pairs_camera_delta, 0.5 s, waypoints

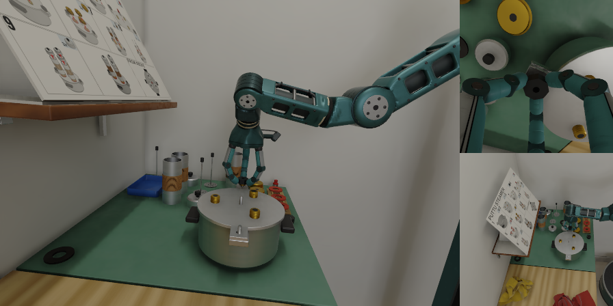R 36 71 650, -8 97 22, -14 21 -97, 25, tips 0 -21 152, 19 11 152, -18 10 152. Base. Camera 341, 7 -97 -22

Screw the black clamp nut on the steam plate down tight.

position x=+1 y=-1 z=+0 rotation rx=-1.0 ry=+15.2 rz=+3.2 grip=+5 thumb thumb_x=+0 thumb_y=-3 thumb_z=+1 index index_x=+1 index_y=+1 index_z=+0 middle middle_x=-3 middle_y=+1 middle_z=+1
